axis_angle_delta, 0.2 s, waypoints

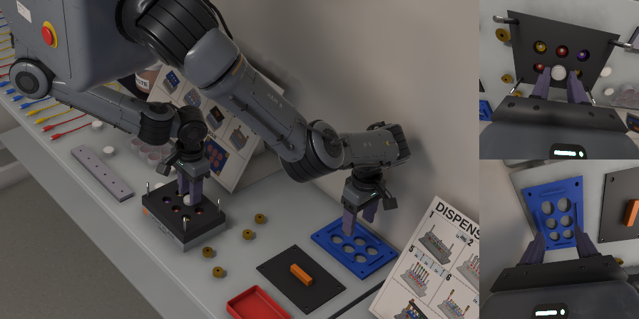R 490 -329 84, 0 0 -100, -100 -2 0, 58. L 236 -14 82, 0 0 -100, 0 100 0, 34. Base. Camera -609 -1149 1381, 51 58 -64, 77 -63 4

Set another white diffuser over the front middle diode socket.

right position: 0.0 0.0 0.0
left position: -0.2 1.9 3.7; rotation: 0.58 0.68 -0.45 0.1; gripper: 4.5
base: 0.0 0.0 0.0
